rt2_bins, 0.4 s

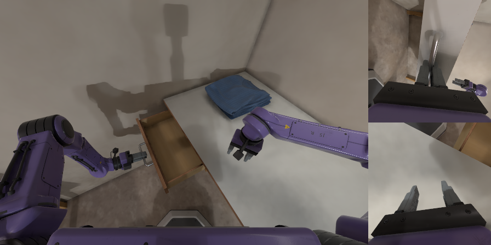R 376 -223 901, 0 0 -100, 49 87 0, 58. L 455 221 718, 44 -85 -30, 14 -26 95, 12. Base. Head 0 52. Camera 126 0 1426, 62 0 -78, 0 -100 0

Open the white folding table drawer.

0 128 128 128 128 128 128 97 124 135 128 128 128 128 255 128 128 128 128 128
